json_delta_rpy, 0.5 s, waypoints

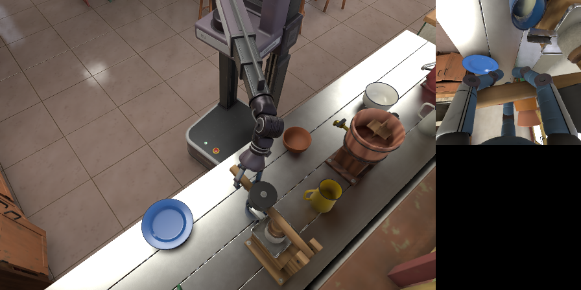R 604 542 233, 52 3 -85, 49 81 33, 20, tips 0 -19 147, 19 5 147, -14 8 147. Camera 982 781 1186, -39 -36 -84, -67 75 -1

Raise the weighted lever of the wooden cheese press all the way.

{"arm": {"position": {"x": 0.9, "y": 0.2, "z": 53.1}, "rotation": {"roll": -0.2, "pitch": 0.0, "yaw": 0.0}, "grip": 0.04, "thumb": {"thumb_x": 0.0, "thumb_y": 4.8, "thumb_z": -2.2}, "index": {"index_x": -7.5, "index_y": 2.0, "index_z": -2.5}, "middle": {"middle_x": 0.0, "middle_y": -0.5, "middle_z": -0.3}}}
